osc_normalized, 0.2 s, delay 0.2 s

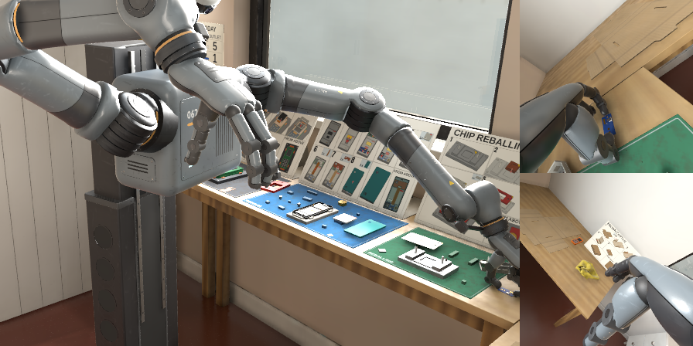R 467 -421 437, 1 0 -100, 100 0 1, 96, tips 17 -13 122, 29 106 123, 6 107 125, -18 107 121. L 743 304 -2, 0 0 -100, -98 22 0, 18, tips 17 -22 108, 26 -69 109, 6 -45 65, -13 -42 58. Base. Camera 873 -1014 667, -49 81 -32, 85 53 3

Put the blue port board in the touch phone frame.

[0.000, 0.000, 0.000, 0.000, 0.000, 0.000, -1.00, 0.000, 0.000, 0.000, 0.000, 0.000, 0.000, 0.000, 0.000, 0.000, 0.000, 0.000, 0.000, 0.002, -0.002, 0.073, 0.000, 0.000, 0.000, 0.94, 0.000, 0.000, 0.000, 0.000, 0.000, 0.000, 0.000, 0.000, 0.000, 0.000, 0.000, 0.000, 0.000, 0.000, 0.000]
